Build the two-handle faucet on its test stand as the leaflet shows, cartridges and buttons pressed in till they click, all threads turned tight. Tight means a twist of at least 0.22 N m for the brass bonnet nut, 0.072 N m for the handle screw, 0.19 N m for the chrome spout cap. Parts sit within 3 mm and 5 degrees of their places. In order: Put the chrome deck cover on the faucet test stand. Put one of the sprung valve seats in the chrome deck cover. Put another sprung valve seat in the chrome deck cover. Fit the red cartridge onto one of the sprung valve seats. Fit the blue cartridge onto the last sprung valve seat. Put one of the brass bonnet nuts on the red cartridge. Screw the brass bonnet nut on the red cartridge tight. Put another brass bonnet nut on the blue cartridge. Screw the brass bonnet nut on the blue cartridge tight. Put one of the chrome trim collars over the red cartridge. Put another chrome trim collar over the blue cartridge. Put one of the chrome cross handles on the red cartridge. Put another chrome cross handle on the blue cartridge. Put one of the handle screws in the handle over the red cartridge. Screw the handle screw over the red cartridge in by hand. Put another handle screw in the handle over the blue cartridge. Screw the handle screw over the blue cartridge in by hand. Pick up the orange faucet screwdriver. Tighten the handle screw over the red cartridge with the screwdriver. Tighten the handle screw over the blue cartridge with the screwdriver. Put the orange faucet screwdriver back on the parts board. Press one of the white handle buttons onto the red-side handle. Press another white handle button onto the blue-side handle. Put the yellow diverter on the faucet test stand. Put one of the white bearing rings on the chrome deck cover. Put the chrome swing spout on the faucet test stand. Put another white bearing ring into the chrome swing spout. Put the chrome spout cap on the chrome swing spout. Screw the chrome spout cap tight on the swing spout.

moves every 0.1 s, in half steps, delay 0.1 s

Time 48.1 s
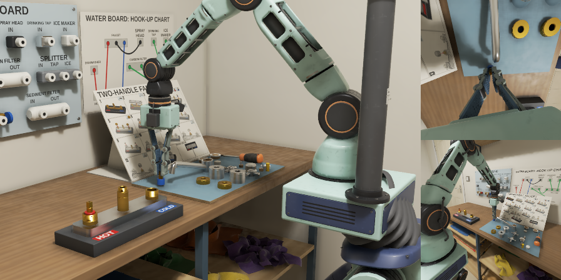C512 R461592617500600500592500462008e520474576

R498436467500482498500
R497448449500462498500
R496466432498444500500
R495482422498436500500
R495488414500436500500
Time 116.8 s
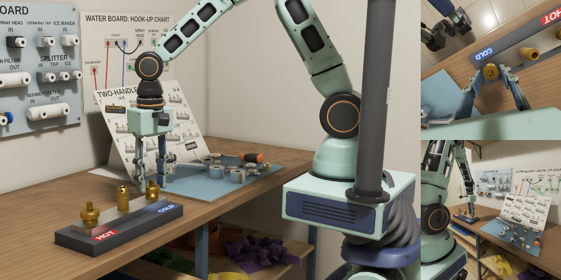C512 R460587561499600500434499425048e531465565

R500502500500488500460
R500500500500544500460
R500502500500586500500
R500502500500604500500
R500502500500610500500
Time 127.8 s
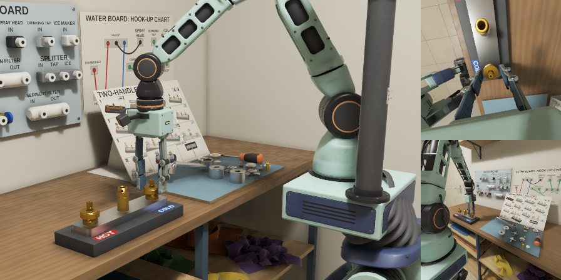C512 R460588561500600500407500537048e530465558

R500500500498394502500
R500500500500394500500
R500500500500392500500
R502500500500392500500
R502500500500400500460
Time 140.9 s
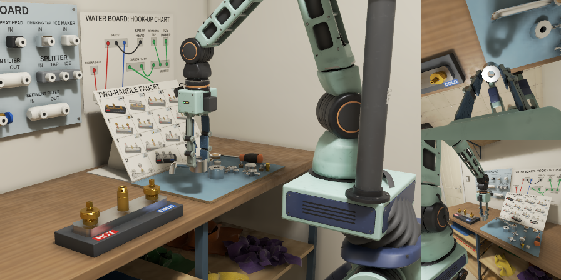C512 R486580593501600501558499582046e547458557

R434476415
R432478415
R431478417
R435478419
R434478415498498502500
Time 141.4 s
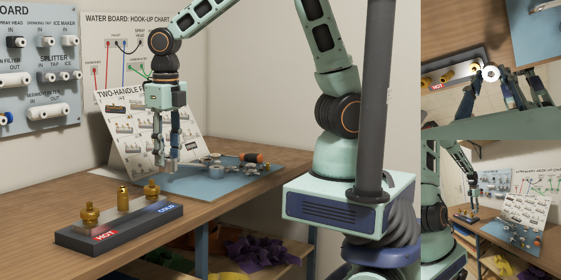C512 R468573570501600501558499582046e542459551

R434478415e466518464
R433478417
R433478417
R434478415500498500500
R434478415
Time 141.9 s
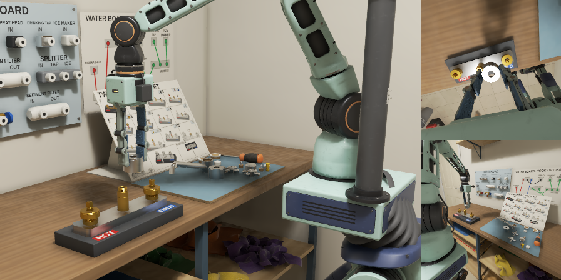C512 R449567547501600500557500582046e532465542

R434478415
R433484417
R438510424
R448540436
R470558462
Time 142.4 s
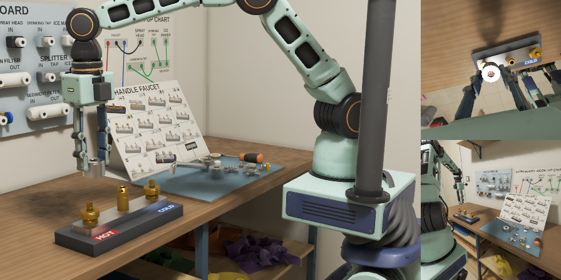C512 R432565525501600501556499583046e518476533

R488560486
R498538500
R500512502500500502500
hold
hold
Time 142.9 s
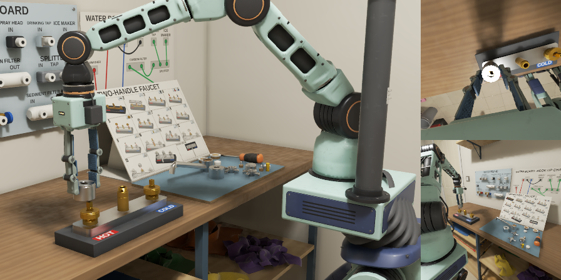C512 R429575521500600500556500583046e513482530

hold
R505500497
R507500493
R509500494
R509500494500498500500
R507502493
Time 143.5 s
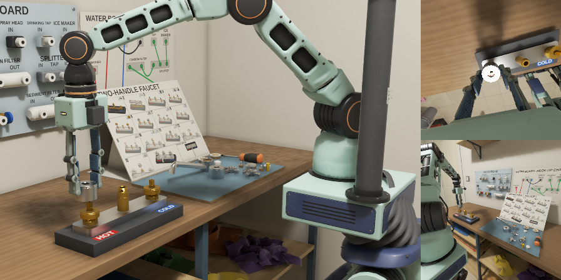C512 R430575520500600500556500583046e514481529

R507502495
R505502497
R503502496
R502504498
R502508500
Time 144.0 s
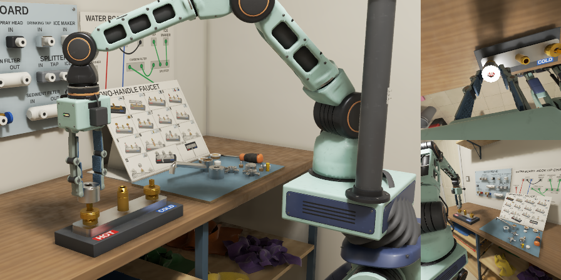C512 R432576519500600500556500583046e515480529

R500510500
R498510500
R500510500
R500510500
R500512500
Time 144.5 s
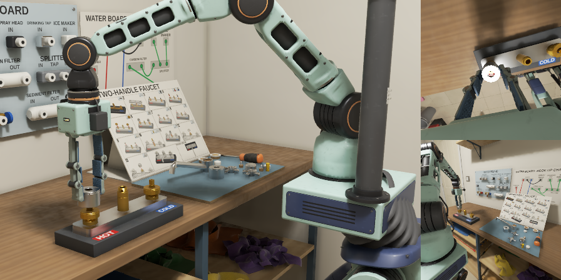C512 R432578519500600500555500583046e514481529

R500512500
R500510500
R500508500
R500510500
R500510500
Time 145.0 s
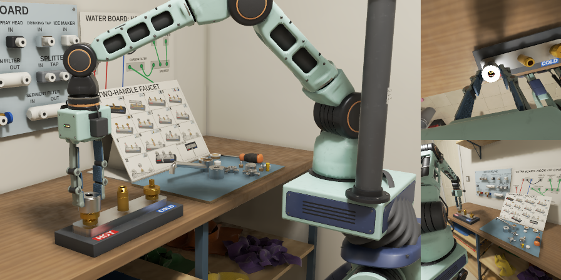C512 R432581519500600500555500583046e514482528

R500510500
R500510500
R500510500
R500510500
R500510500e501504492
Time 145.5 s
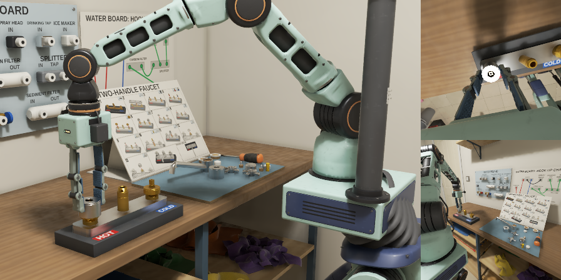C512 R432584519500600500555500583046e513483528

R502512500
R502512500
R500510500
R500510500
R500510500
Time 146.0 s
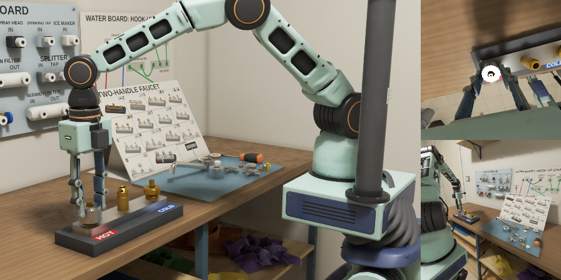C512 R432587519500600500556500583046e512484527

R500510500
R500510500
R500512500
R500500500500500500500
hold
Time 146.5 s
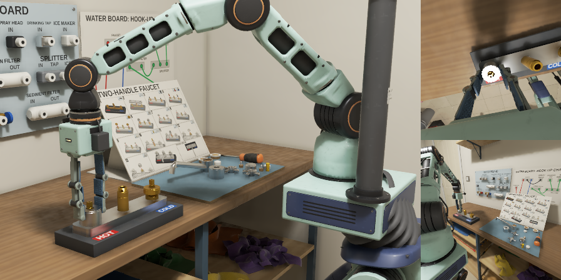C512 R432588519500600500555500583046e512484527

hold
hold
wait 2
R500500500500500500511
hold
hold
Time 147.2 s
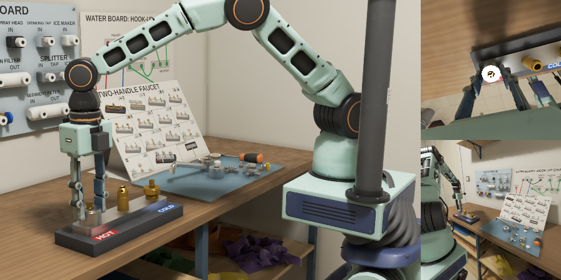C512 R432588519500600500555500583048e512484527

hold
hold
hold
R498474500
R500446500500500500503
R505426507500500500503
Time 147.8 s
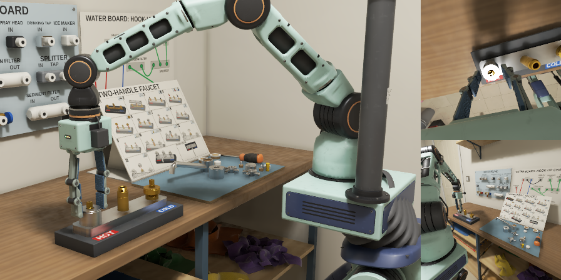C512 R432585519500600500556500583058e513483527

R511428520500500500503
R525446551500496500500
R543474579500490500500
R552496595500490500500
R554508597500490498500
